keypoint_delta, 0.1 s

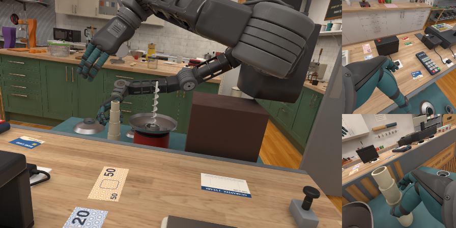R -222 387 956, 44 62 -65, -82 0 -57, 61, tips 15 9 125, 24 85 126, 6 85 125, -10 40 66. L -200 88 630, -42 80 44, 28 -34 90, 96, tips 15 12 123, 21 -106 124, 4 -106 125, -13 -107 122. Base. Camera 523, 4 32 95, 99 -12 0

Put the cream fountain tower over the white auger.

R505509493503500503496500498t500499500i501500500m500500500r500500500 L500500500 B500500500
